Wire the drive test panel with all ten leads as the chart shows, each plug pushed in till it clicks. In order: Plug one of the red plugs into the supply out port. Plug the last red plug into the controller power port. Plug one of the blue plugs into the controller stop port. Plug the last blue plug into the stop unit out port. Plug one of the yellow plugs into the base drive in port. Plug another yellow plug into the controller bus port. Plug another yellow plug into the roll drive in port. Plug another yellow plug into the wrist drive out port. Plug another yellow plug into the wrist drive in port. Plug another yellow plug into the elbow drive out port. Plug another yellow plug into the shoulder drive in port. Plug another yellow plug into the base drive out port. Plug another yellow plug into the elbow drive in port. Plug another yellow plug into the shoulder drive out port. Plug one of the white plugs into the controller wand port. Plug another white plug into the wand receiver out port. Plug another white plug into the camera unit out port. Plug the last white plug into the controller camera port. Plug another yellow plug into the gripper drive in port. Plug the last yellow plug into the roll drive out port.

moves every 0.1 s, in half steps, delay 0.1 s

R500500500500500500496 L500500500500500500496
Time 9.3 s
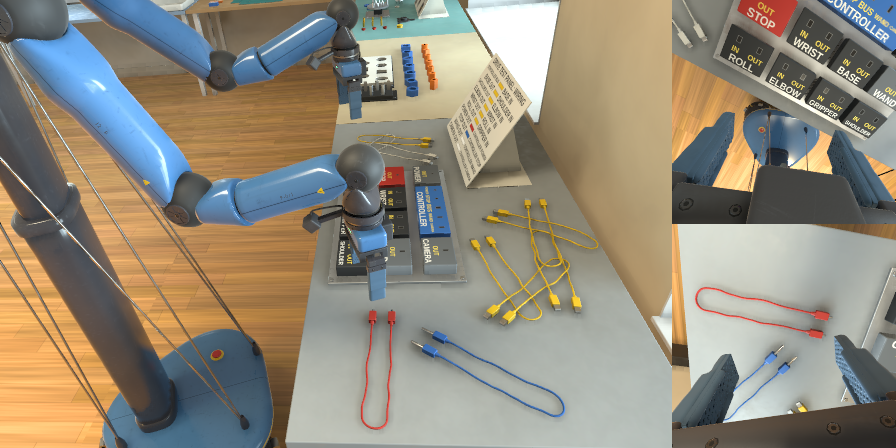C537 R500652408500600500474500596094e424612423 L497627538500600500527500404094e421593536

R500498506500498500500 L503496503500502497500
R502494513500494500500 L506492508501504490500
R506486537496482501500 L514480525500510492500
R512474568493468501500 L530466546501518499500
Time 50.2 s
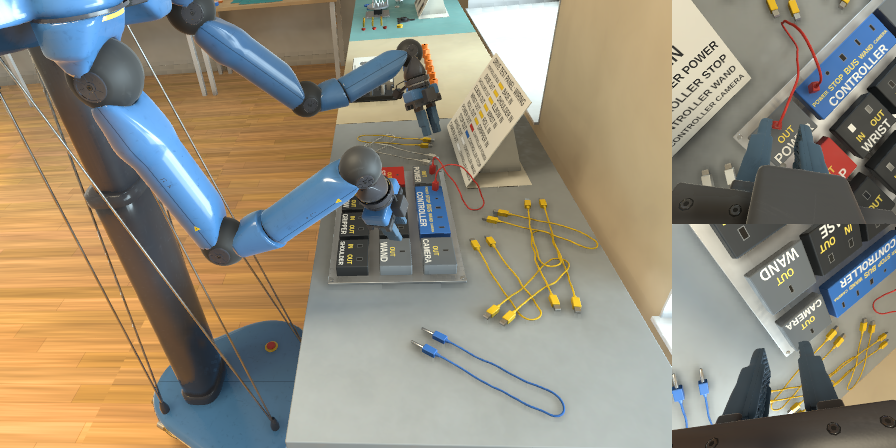C537 R517659446531589534539456581030e431644433 L555660561523587457414497449025e467625561

R456516379517548514500 L500500500
R456514379517548514500
R455514380519546515500
R455514380520546514500
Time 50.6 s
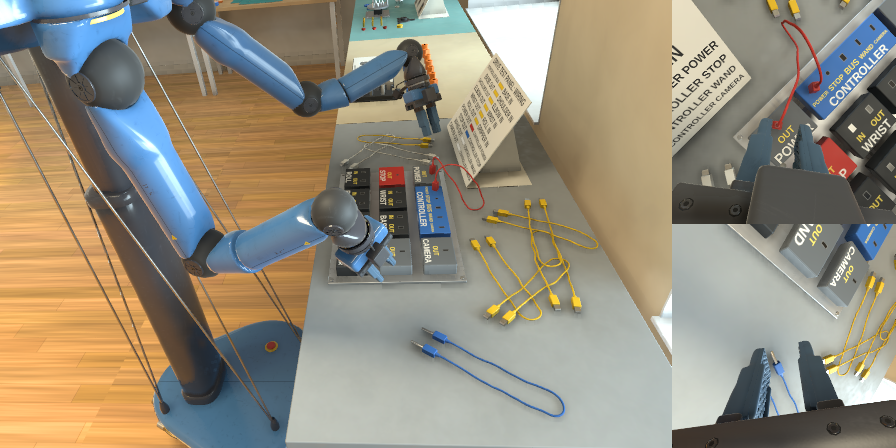C537 R508662420534588534569452555030e422646427 L555660561523587457414497449025e467625561

R456516379519548513500
R456516379519546513500
R456514379519546513500
R456514379517546511500
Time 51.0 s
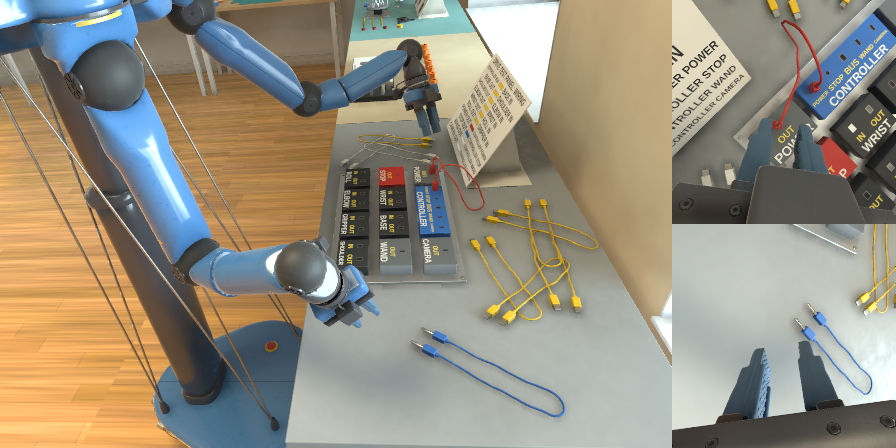C537 R497665393538585535586453519030e419646421 L555660561523587457414497449025e467625561

R458514380518544510500
R461512392517540508500
R466510411513534507500
R478506442509522506500
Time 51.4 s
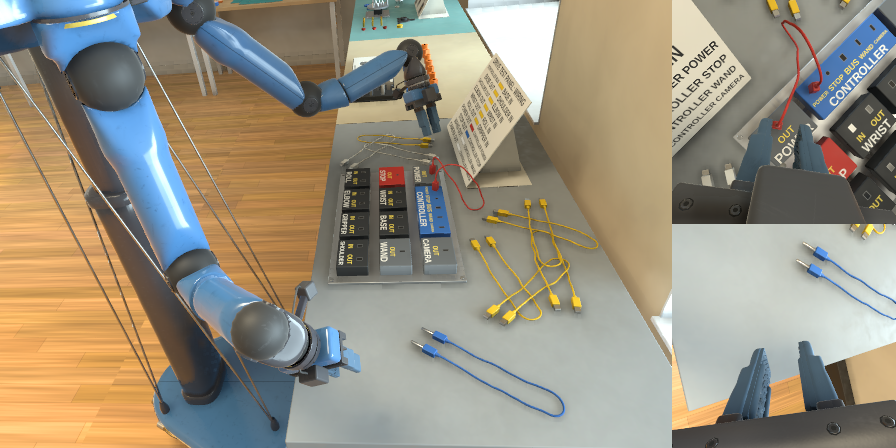C537 R488668369544583534590459484030e419644412 L555660560523587457414497449025e467625561

R490502470503510503500
R497500489501504501500
hold
hold
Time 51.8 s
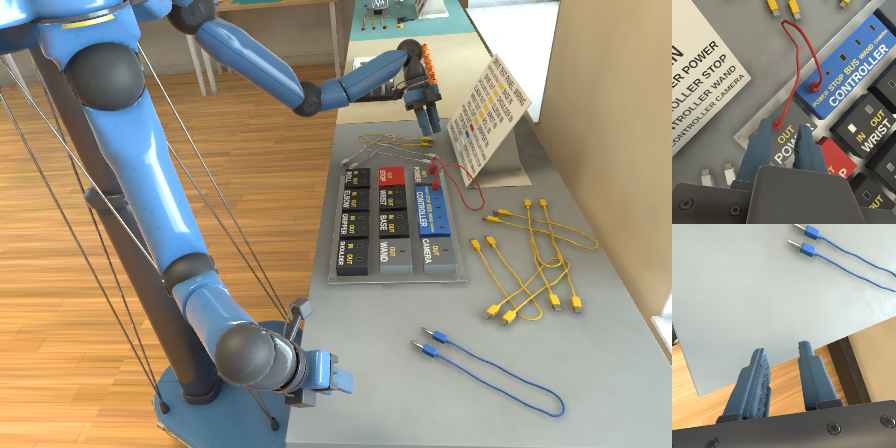C537 R486668363545583534589462476030e419643408 L555660561523587457414497448025e467625561

hold
B500500501
B500497508
B500491520
B501485534
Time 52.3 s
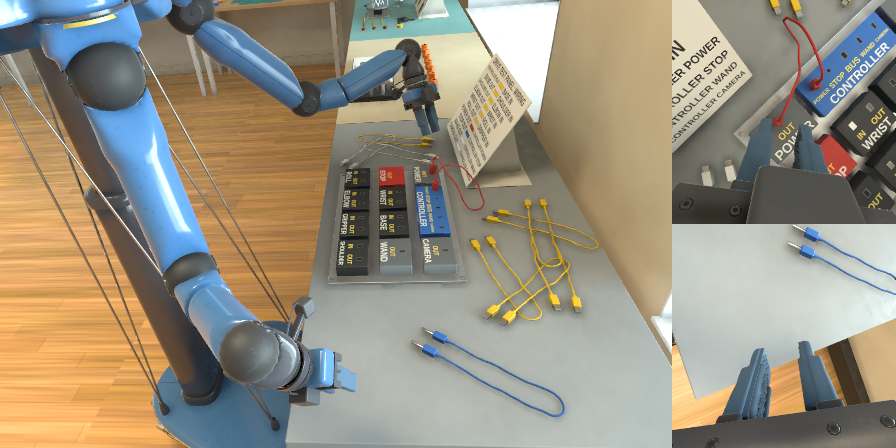C537 R488668364544583534590462478030e420643408 L554660563524587457415497447025e467625561

B502479547
B502475557
B502472565
B502470570
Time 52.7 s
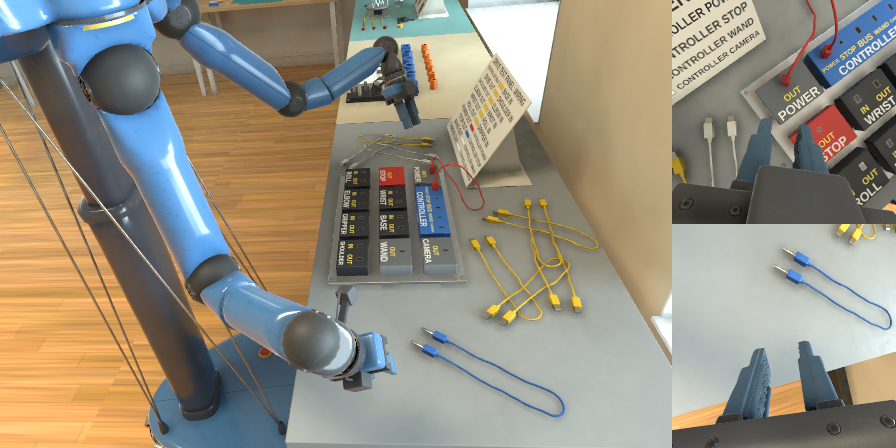C537 R507669371538583541592462492030e431643405 L541660578530587461424497435025e456625563

B502469571
B503470569
B503473564
R501500499 B502476557
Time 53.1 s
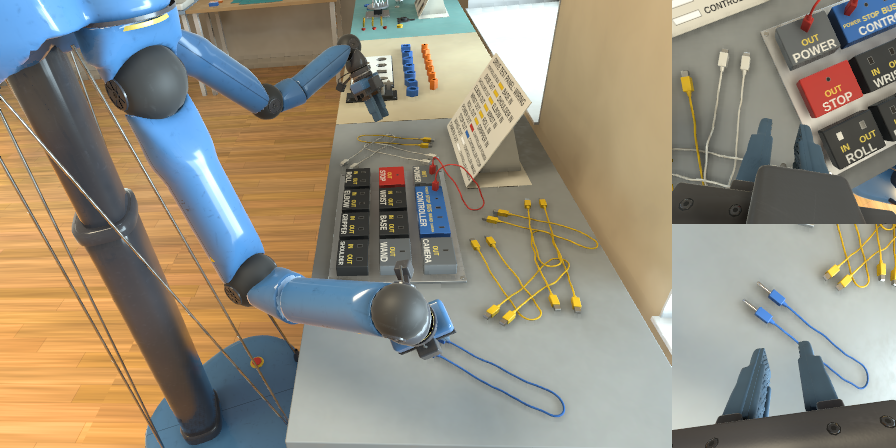C537 R530668386528583548592462512030e449643403 L519660595538587469440497420025e439625563

B501480546
B500485533
B500492519
hold
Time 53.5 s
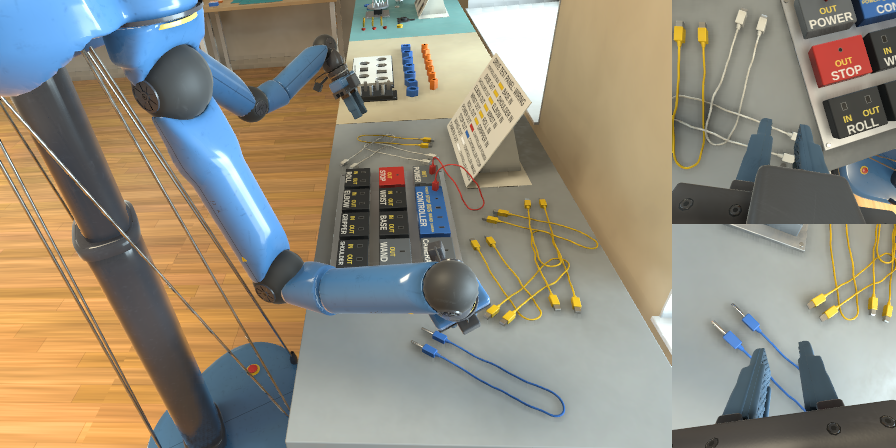C537 R542669397522583551589462524030e461643403 L504660603542587474451497413025e428625560

hold
hold
hold
hold
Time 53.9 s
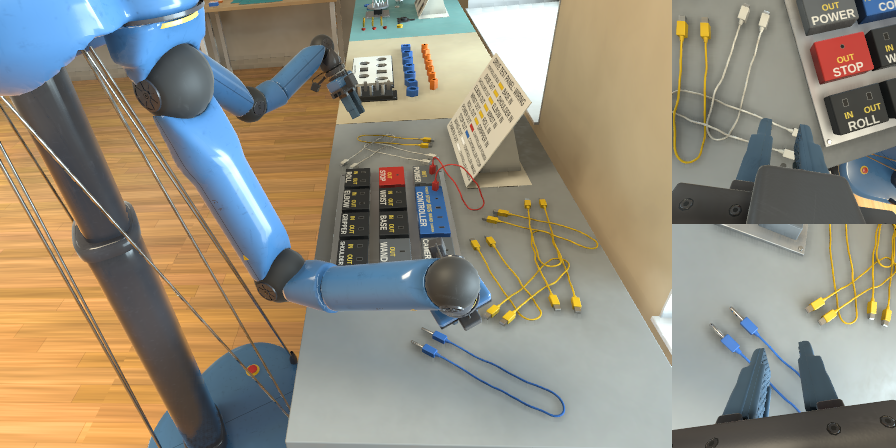C537 R542668398522583551589462524030e462643404 L504660604542587474451497413025e427625560

R504508496500498503500
R511520494501496507500
R523542491506490517500
R531562488507484527500
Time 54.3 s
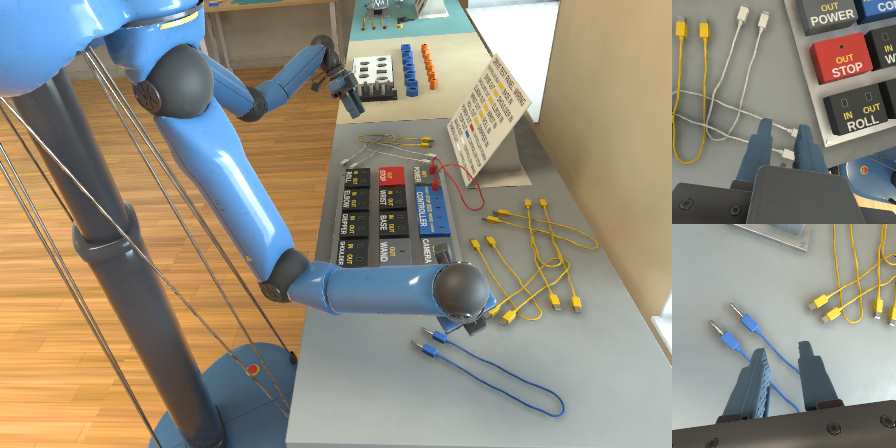C537 R544672397517583553590465526030e464642403 L504660604542587474451497413025e428625560

R524560493507480530500
R511546497509480528500
R501538501510482527500
R496532504509482525500
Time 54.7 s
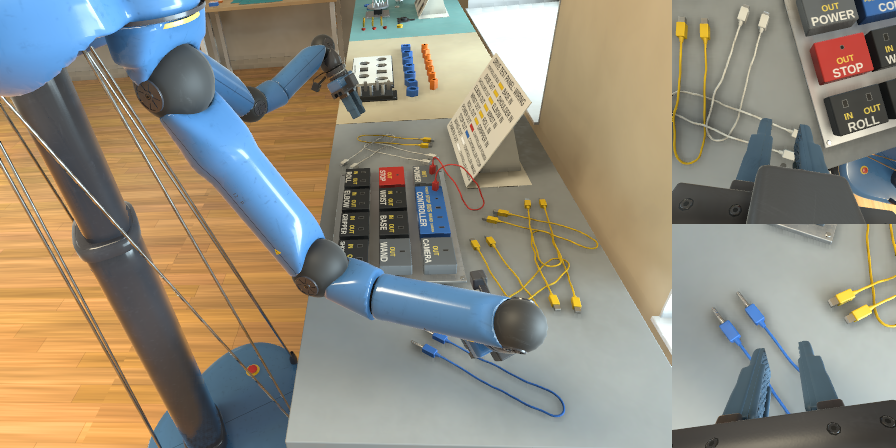C537 R549684396490580560591483538030e480633396 L504660604542587474451497413025e428625560

R486520509509482525500
R477510512512482525500
R476506513512484523500
R483500509506488514500
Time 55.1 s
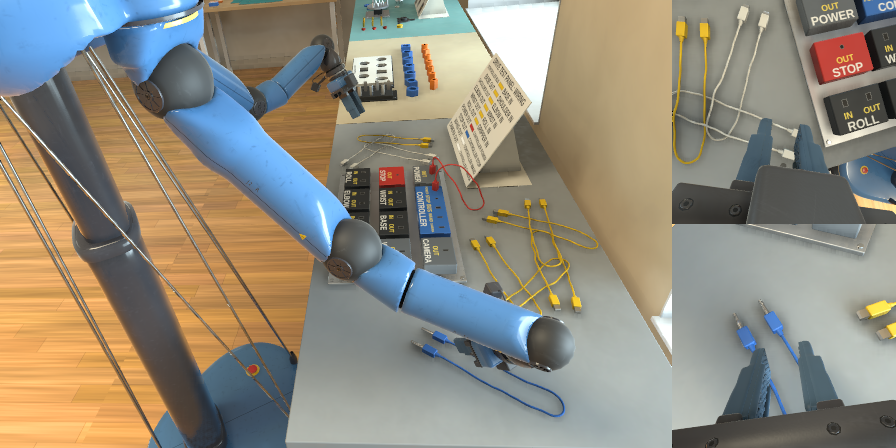C537 R545688398467570563587497549030e495621391 L504660604542587474451497413025e428625560

R489496503501494507500
hold
hold
hold
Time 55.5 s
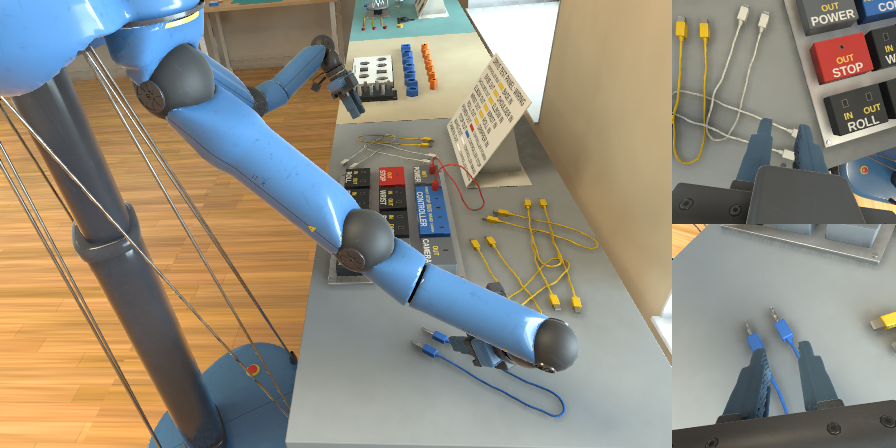C537 R543688399461567563585500553030e499616390 L504660604542587474451497413025e428625560

hold
hold
hold
R501500501
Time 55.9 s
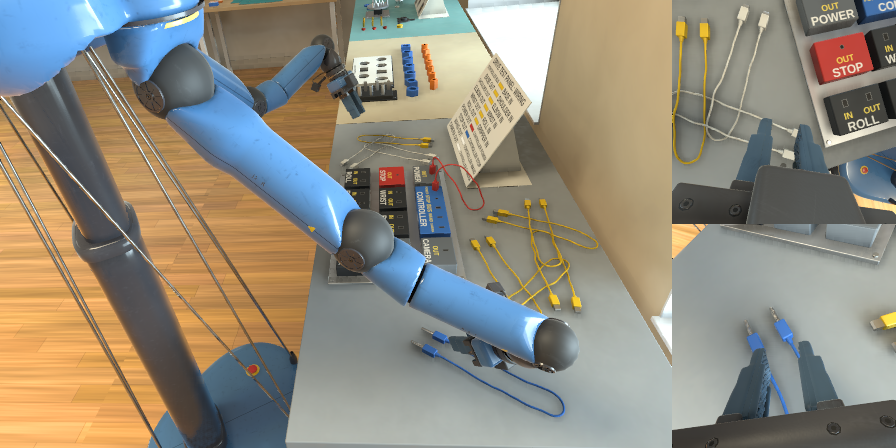C537 R543688399461567563585500553030e499616391 L504660604542587474451497413025e428625560

hold
R500500500
hold
hold
R496504507
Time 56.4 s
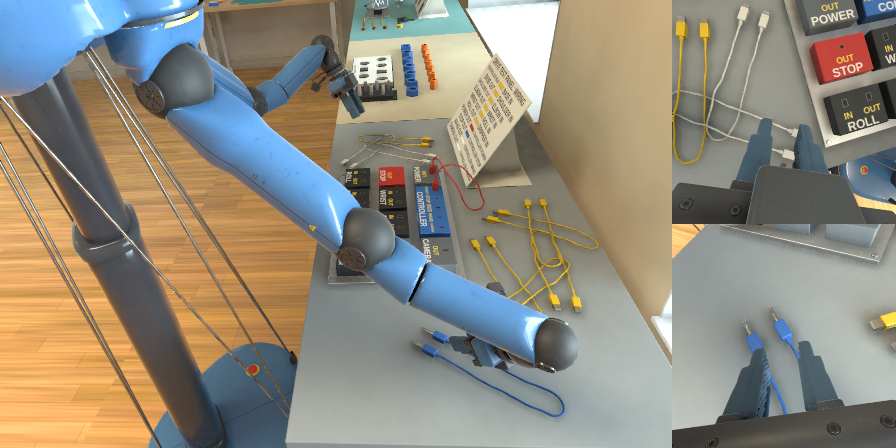C537 R543688399461567563585500553030e500615390 L504660604542587474451497413025e428625560

R489508517501498501500
R476520533501496501500
R468530547500496500500
R467534548
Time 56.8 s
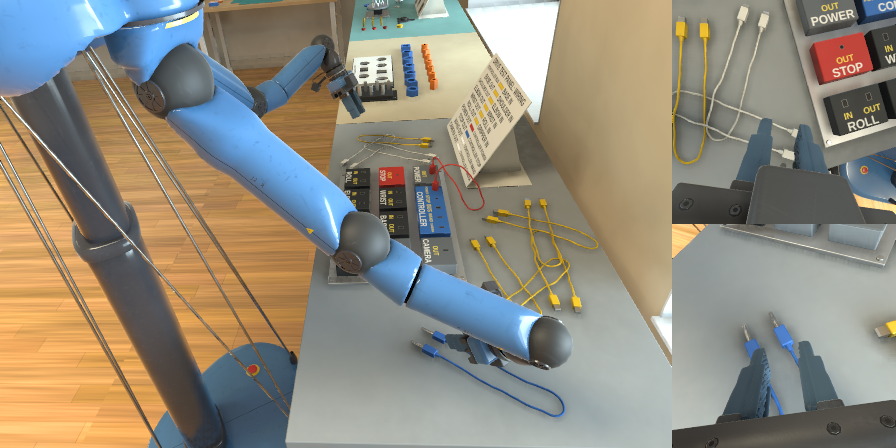C537 R540692404459566563584500554030e494623396 L504660604542587474451497413025e428625560

R474532538500498500500
R483528523
R493522510
R497514503
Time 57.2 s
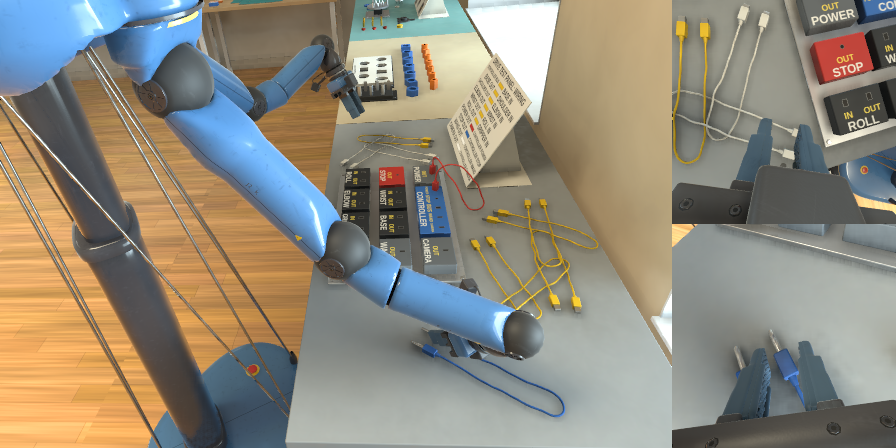C537 R535698411459567562583500555030e490627399 L504660604542587474451497413025e428625560

hold
hold
R499500501500500500470
hold
hold
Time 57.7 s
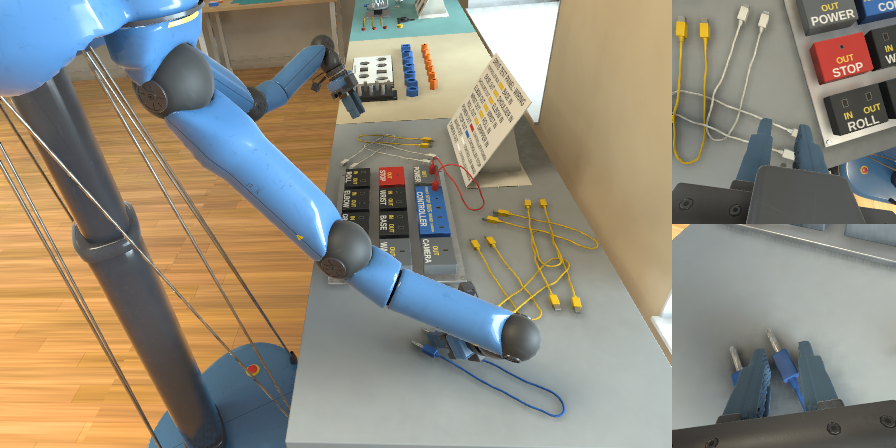C537 R535700412459567562583500555030e491627399 L504660604542587474451497413025e428625560

R500500500
hold
hold
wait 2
R501492499499502496500
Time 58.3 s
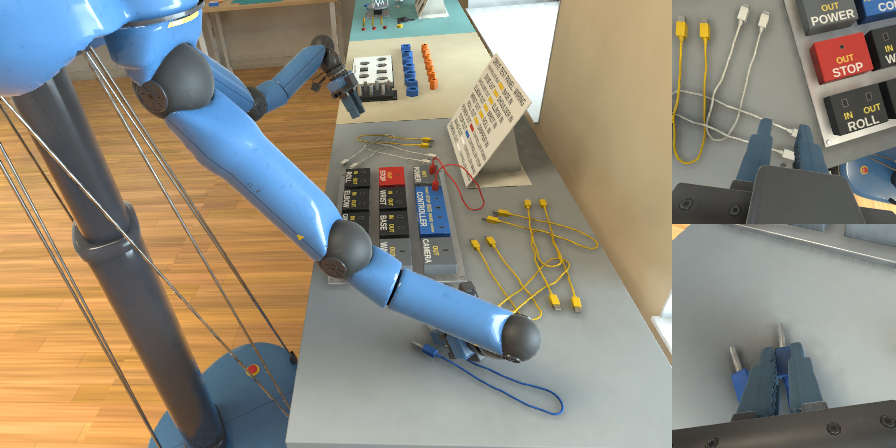C537 R535700412458566562583500555015e491627399 L504660604542587474451497413025e428625560

R501484499497506489500
R499476501496512482500
R499468504493516476500
R499464504493516473500
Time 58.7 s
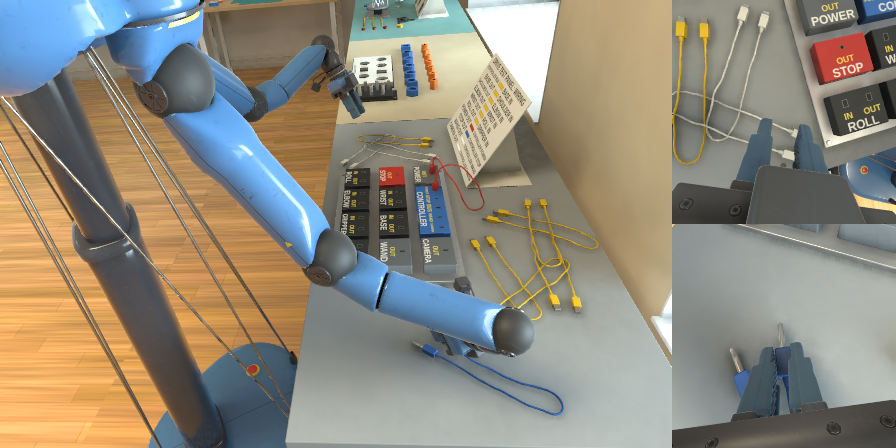C537 R535697412467571562586495551015e482634401 L504660604542587474451497413025e428625560

R499460507494514472500
R503452525494506463500
R508444549494494455500
R511454572495474453500
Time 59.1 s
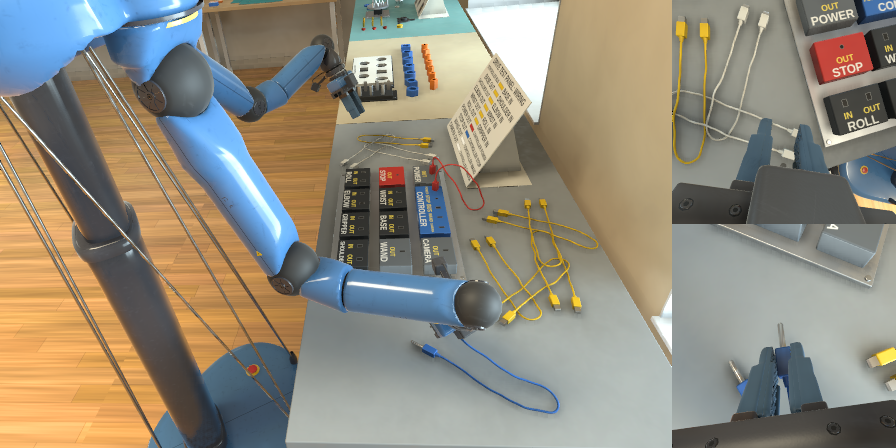C537 R535687415491580559587477544015e465642407 L504660604542587474451497413025e428625560

R514468589498458456500
R517476597500450460500
R515478599500446460500
R517478597500446460500
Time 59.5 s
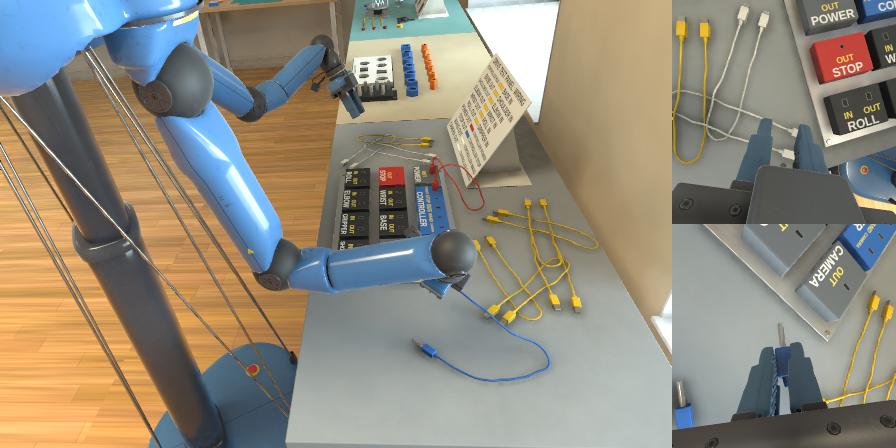C537 R538679433502583556559453566015e459645414 L504660604542587474451497413025e428625560

R517478597500446460500
R515478599500446460500
R514478597500448460500
R515478596500448460500
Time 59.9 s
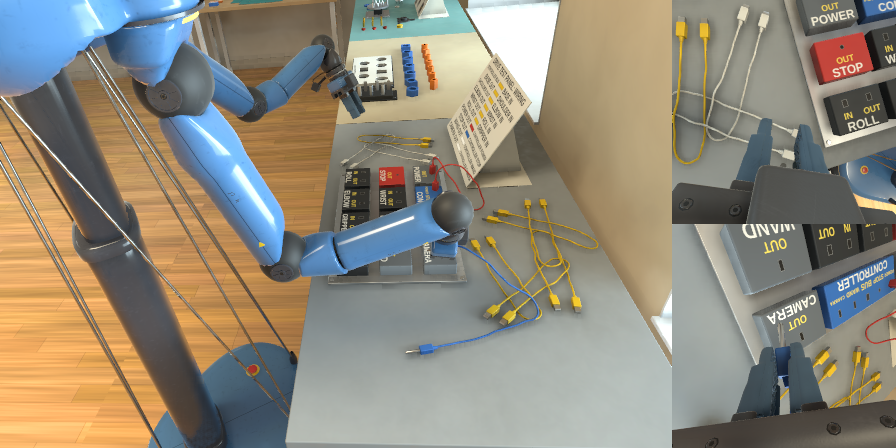C537 R542675455504582556511444582015e462644419 L504660604542587474451497413025e428625560

R517478597500446460500
R515480599500446460500
R514478597502448460500
R515478596502448460500
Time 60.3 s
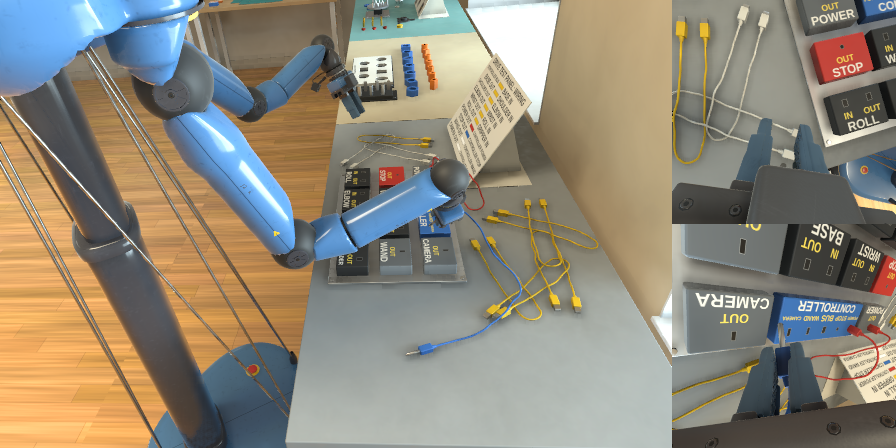C537 R545670477505582557461449576015e467642426 L504660604542587474451497413025e428625560

R515478596502448460500
R515478596502448460500
R515478596504448459500
R515478596504450459500
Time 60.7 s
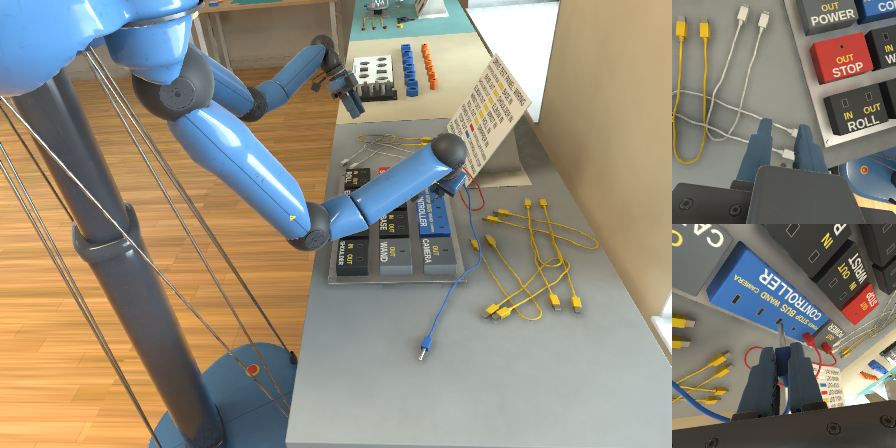C537 R549666499505579561421466551015e474638434 L504660604542587474451497413025e428625560

R515484593502452460500
R512504579504458465500
R509526562504466473500
R506554537503480483500
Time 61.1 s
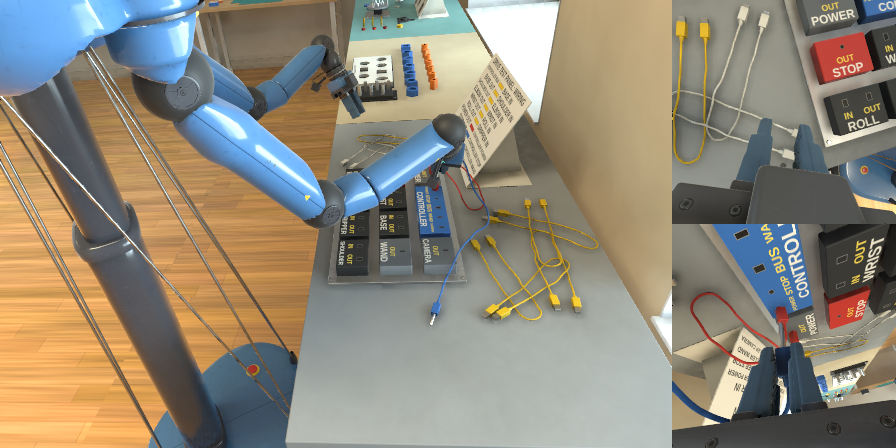C537 R552663519505576564402492517015e480632443 L504660604542587474451497413025e428625560

R503572514501492493500
R501560501
R500534497
R499516496
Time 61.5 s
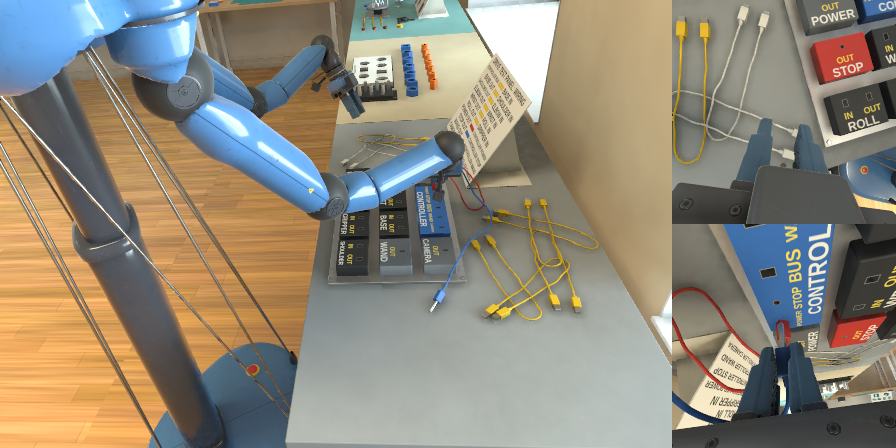C537 R553676525504575566400500507015e482630445 L504660604542587474451497413025e428625560

hold
hold
hold
hold
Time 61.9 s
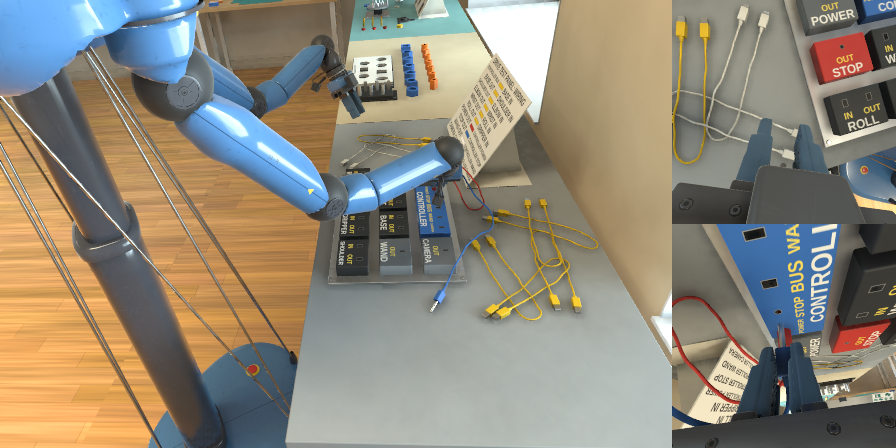C537 R553678524505575566400500507015e481631445 L504660604542587474451497413025e428625560

hold
hold
R499498499
hold
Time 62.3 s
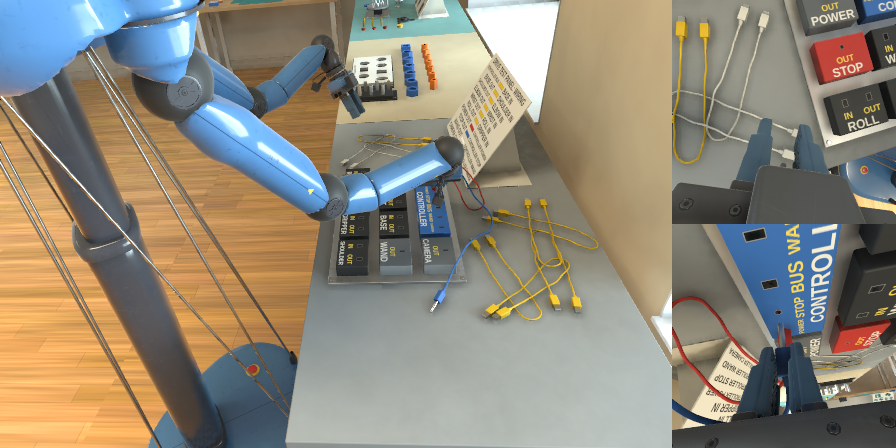C537 R553678524505575566400500507015e481631445 L504660604542587474451497413025e428625560

hold
hold
hold
R501508501501500499500
R501516501
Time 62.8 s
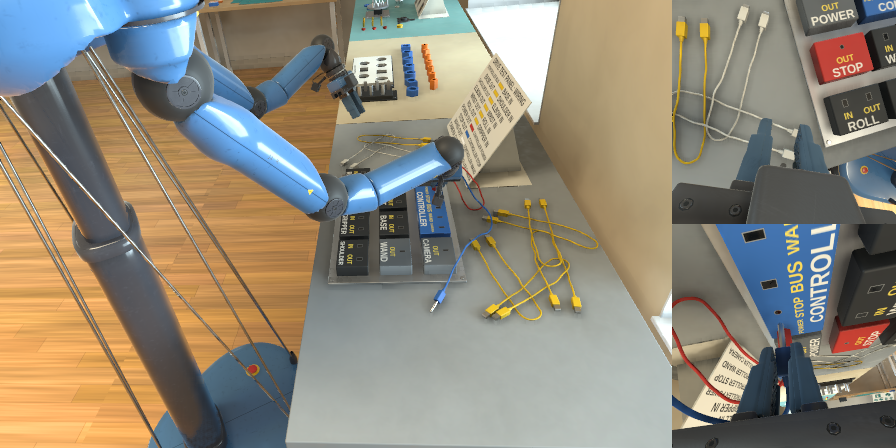C537 R553678524505575566400500507015e481631445 L504660604542587474451497413025e428625560

R500516500
R500514500
R500514500
R500514500
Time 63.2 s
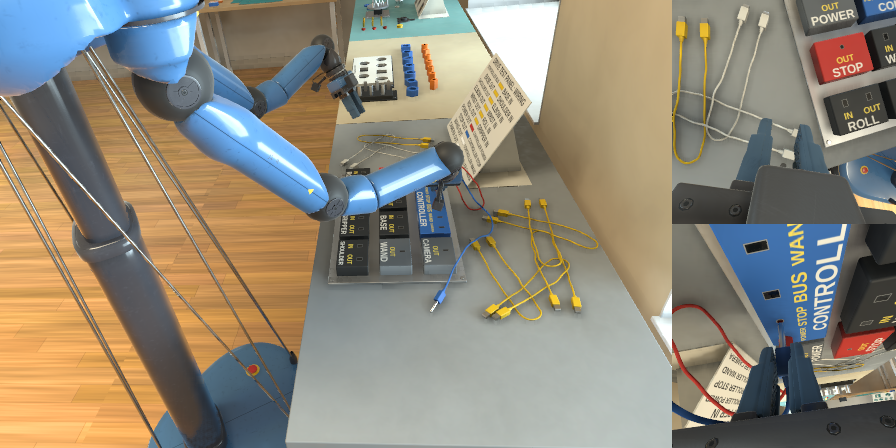C537 R553682524505575566400500507015e481631445 L504660604542587474451497413025e428625560

R500510500
R500504500
hold
hold
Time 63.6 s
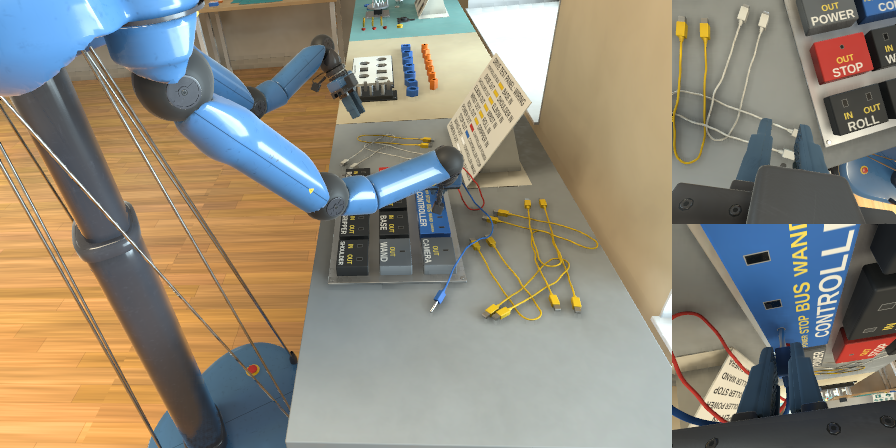C537 R553684524505575566400500507015e482630445 L504660604542587474451497413025e428625560

R499502499
R499504499
R500510500
R500516500
